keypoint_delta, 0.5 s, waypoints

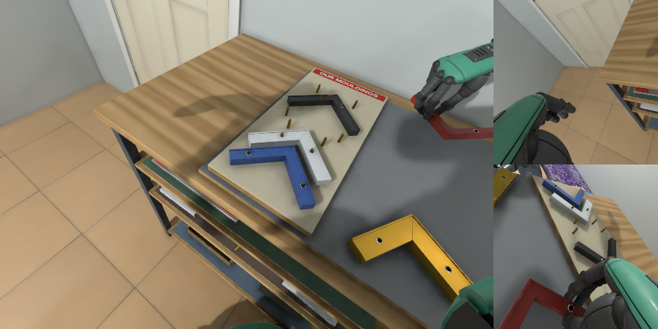R 425 286 399, 1 100 -1, -100 1 -4, 13, tips 14 32 124, 25 59 126, 7 60 125, -10 42 56, -22 42 51. L -314 151 148, 0 100 0, 29 0 -96, 96, tips 15 12 123, 21 -106 124, 4 -106 125, -12 -107 122, -28 -104 102. Base. Head -17 37. Camera 1172, 6 78 62, 100 -8 0

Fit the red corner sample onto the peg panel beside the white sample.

R452490481480500484512500512t502520493i498489496m499491496r500500500l500499501 L500500500500500500500500500 B500500500 E500500
